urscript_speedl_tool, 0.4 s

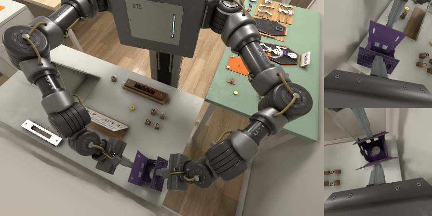R -116 657 110, 54 82 -18, -32 0 -95, 0. L -4 662 81, -64 77 7, 11 0 99, 0. Base. Camera 767, 1 88 47, 100 -1 0

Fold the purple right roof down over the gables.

speedl(in_tool([0.105, -0.007, 0.064, 0.03, 0.05, -0.05]), a=5) # right
rq_move(255) # right
speedl(in_tool([-0.001, 0.000, 0.000, 0.00, 0.00, 0.00]), a=5) # left
rq_move(254) # left
set_base([0.000, 0.000, 0.000])
